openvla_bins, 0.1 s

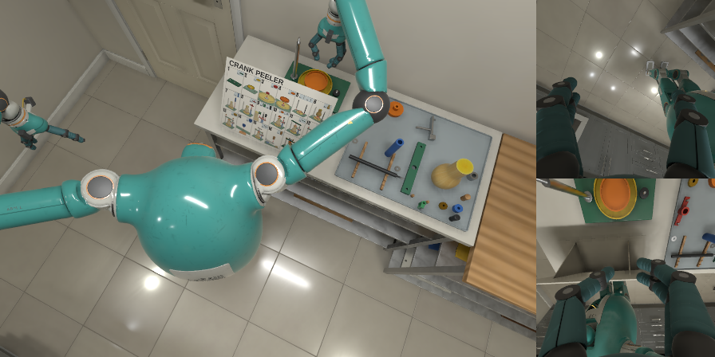R 183 -389 956, -5 38 92, 91 40 -12, 30, tips 0 -24 146, 12 23 147, -12 23 147. L -673 -118 932, 0 30 95, 100 -9 3, 126, tips 0 75 145, 12 -74 147, -12 -74 147. Base. Camera 1131, 0 -30 -95

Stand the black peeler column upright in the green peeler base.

140 140 127 126 132 142 61 128 128 128 128 128 128 128 128 128 128 128 128 128 128 128 255 128 128 128 128 128 128 128 128 128 128 128 128
